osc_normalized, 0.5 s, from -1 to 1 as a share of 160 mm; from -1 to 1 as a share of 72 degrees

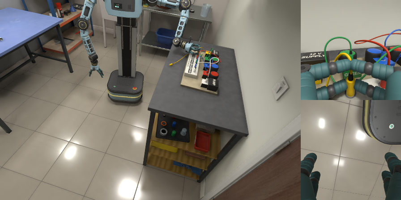R 202 -292 448, 0 0 -100, 0 100 0, 112, tips 19 -66 131, 19 66 131, -19 66 131, -19 -66 131. L 372 673 941, 46 89 -2, 89 -46 0, 0, tips 19 5 107, 19 -6 107, -19 -12 108, -19 11 108. Base. Camera 1633 246 1612, -70 4 -72, -4 99 9

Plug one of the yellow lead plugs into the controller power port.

[0.001, 0.002, 0.001, 0.000, 0.000, 0.000, -1.00, 0.000, 0.000, 0.000, 0.000, 0.000, 0.000, 0.000, 0.000, 0.000, 0.000, 0.000, 0.000, -0.065, -0.122, 0.016, 0.002, -0.005, 0.001, 0.55, 0.000, 0.094, 0.025, 0.000, -0.111, 0.041, 0.000, -0.112, 0.045, 0.000, 0.101, 0.043, 0.000, 0.000, 0.000]
